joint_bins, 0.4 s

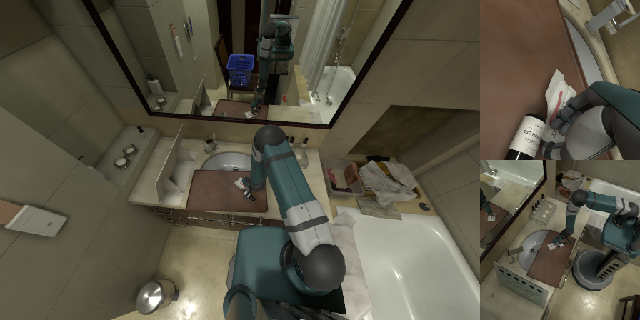R joints -25 70 112 -32 -19, 459 186 802, 0 -22 -98, 76 64 -14, 21, tips 16 28 124, 21 62 124, 4 66 125. Torso joints 814. Base. Head 8 55. Camera 11 183 1755, 57 8 -82, 14 -99 0

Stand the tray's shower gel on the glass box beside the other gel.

128 128 129 127 128 71 128 128 128 128 130 128 128 128 128 128 128 128 128 128 128
